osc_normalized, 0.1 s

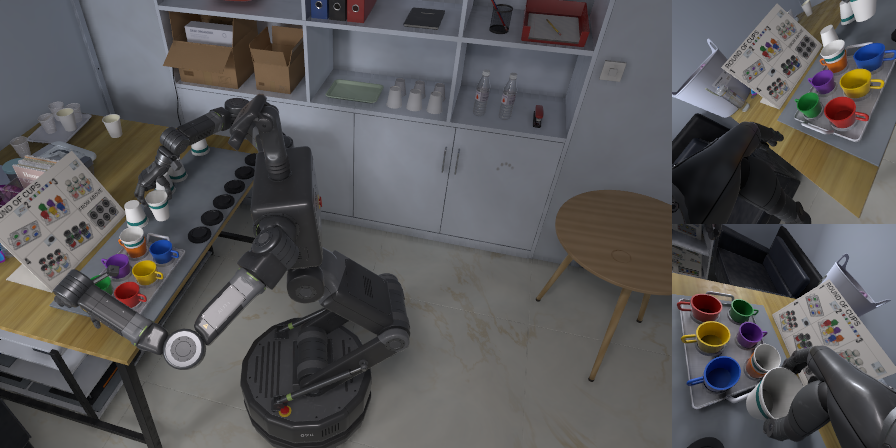R 467 -216 956, 0 0 -100, 94 35 0, 63, tips 15 7 125, 24 85 125, 7 85 126, -10 40 65, -22 39 59. L 569 248 935, 0 0 -100, -65 76 0, 96, tips 15 12 123, 21 -106 124, 4 -106 125, -13 -107 122, -28 -104 102. Base. Camera -85 1235 2094, -3 -75 -66, -100 5 -1

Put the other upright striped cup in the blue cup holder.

[0.000, 0.134, -0.020, -0.003, 0.005, 0.025, -0.27, 0.001, -0.006, 0.000, 0.000, 0.000, 0.000, 0.000, 0.000, 0.000, 0.000, 0.000, 0.000, 0.000, 0.000, 0.000, 0.000, 0.000, 0.000, 0.000, 0.000, 0.000, -1.00, 0.000, 0.000, 0.000, 0.000, 0.000, 0.000, 0.000, 0.000, 0.000, 0.000, 0.000, 0.000, 0.000, 0.000, 0.000, 0.000, 0.000, 0.000]
